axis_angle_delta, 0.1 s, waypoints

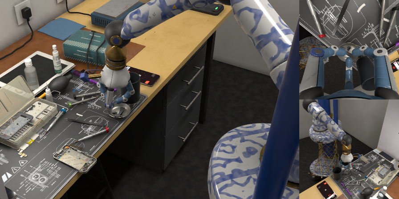R 495 351 46, 7 10 -99, 90 -44 2, 17, tips 0 -17 132, 14 8 133, -14 8 132. Camera -464 493 822, 76 -21 -62, -26 -97 0

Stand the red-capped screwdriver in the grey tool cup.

position: -0.5 0.2 0.6; rotation: 0.36 0.10 -0.93 5.6; gripper: 1.7; index: 0.0 0.0 0.0; middle: 0.0 0.0 0.0
